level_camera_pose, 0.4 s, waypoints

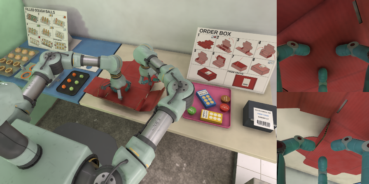R 10 713 702, 12 96 25, -91 0 42, 32, tips 0 -24 132, 21 12 132, -21 11 133. L -169 788 672, 2 100 0, -90 1 44, 53, tips 0 34 134, 30 -17 135, -31 -18 135. Base. Camera 1593, -6 76 65, 100 8 0
R503678425512596525409500542032t500500500i500500500m500500500 L458697418502600500410501544053t500500500i500500500m500500500 B500500500

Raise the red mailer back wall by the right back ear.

R505687428512596525409500542019t500505500i494496500m508496500 L457703418500600500410500543066t500502502i509486507m499501504
